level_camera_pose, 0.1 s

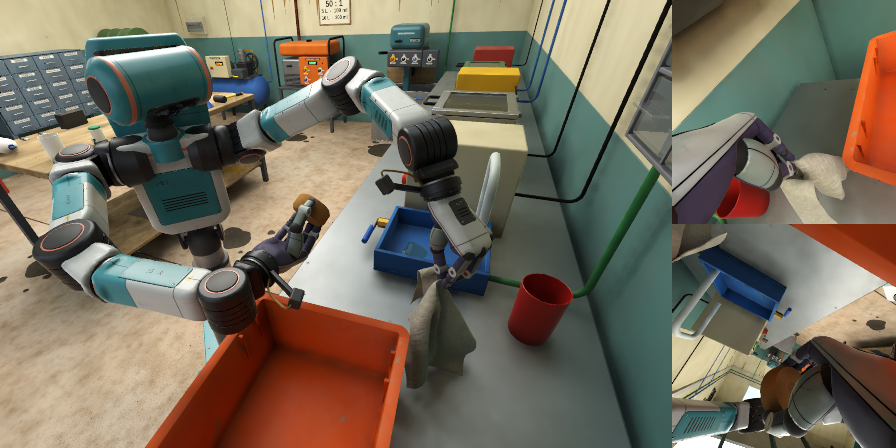R -55 312 497, 47 -57 67, 9 79 60, 60, tips 14 10 122, 21 86 123, 4 86 123, -13 82 119, -28 82 106. L 165 374 376, -6 100 -3, -54 -1 84, 0, tips 16 -41 123, 22 -53 121, 4 -47 123, -12 -47 120, -28 -49 106. Camera 596, -3 56 83, 100 4 0
R486578374547443567509579560060t500500500i500500500m500500500r500500500l500500500 L541593344494600497446499584000t500500500i500500500m500500500r500500500l500500500

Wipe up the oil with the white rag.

R486578374547443567509579560046t499522495i499489500m500490499r501497501 L542582347494600497444499583000t508454465i497526486m502514491
